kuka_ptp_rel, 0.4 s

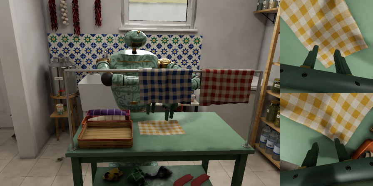R joints 93 -8 -94 88 117 -110 87, 388 107 78, 5 -6 -100, 69 -72 7, 40. L joints 78 46 -72 106 114 -114 -41, 486 215 80, 3 -4 -100, -70 71 -5, 40. Torso joints 299. Base. Camera 1602 -26 596, -95 5 -30, 4 100 2

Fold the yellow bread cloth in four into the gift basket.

R: PTP_REL {A1 0.65, A2 -3.33, A3 -1.25, A4 -6.77, A5 0.59, A6 3.36, A7 9.91}
L: PTP_REL {A1 -0.07, A2 -6.19, A3 0.84, A4 -7.48, A5 0.29, A6 -2.95, A7 -15.16}
